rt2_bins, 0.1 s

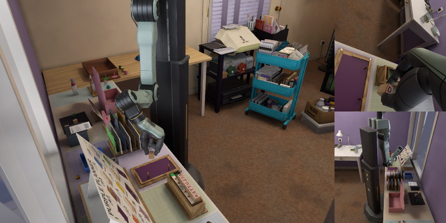R 444 180 169, 26 -5 -97, -41 90 -15, 9, tips 19 37 148, 21 75 150, 8 54 76, -14 51 67. Base. Camera 1169 617 888, -77 -37 -52, -42 91 -4

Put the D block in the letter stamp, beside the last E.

0 129 148 124 131 128 148 255 128 128 128 128 128 128 128 128 128 128 128 128 128 128 128
